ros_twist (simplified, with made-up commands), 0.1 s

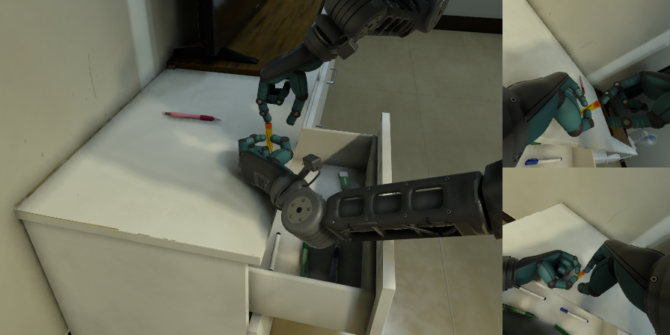R 334 40 548, 1 1 -100, 100 0 1, 14, tips 15 27 125, 15 69 126, 6 44 75, -10 40 66. L 355 38 502, 1 -100 6, -100 0 9, 1, tips 18 -34 108, 19 -56 108, 7 -44 67, -10 -41 59. Camera 229 710 918, 19 -79 -58, -97 -23 0

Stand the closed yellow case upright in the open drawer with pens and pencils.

right_twist: {linear: {x: 0.000, y: 0.000, z: 0.000}, angular: {x: 0.00, y: 0.00, z: 0.00}}
right_gripper: {position: 0.014}
right_thumb: {thumb_x: 0.000, thumb_y: 0.000, thumb_z: 0.000}
right_index: {index_x: 0.000, index_y: 0.000, index_z: 0.000}
right_middle: {middle_x: 0.000, middle_y: 0.000, middle_z: 0.000}
right_ring: {ring_x: 0.000, ring_y: 0.000, ring_z: 0.000}
left_twist: {linear: {x: 0.000, y: 0.000, z: 0.000}, angular: {x: 0.00, y: 0.00, z: 0.00}}
left_gripper: {position: 0.000}
left_thumb: {thumb_x: 0.000, thumb_y: 0.000, thumb_z: 0.000}
left_index: {index_x: 0.000, index_y: 0.000, index_z: 0.000}
left_middle: {middle_x: 0.000, middle_y: 0.000, middle_z: 0.000}
left_ring: {ring_x: 0.000, ring_y: 0.000, ring_z: 0.000}
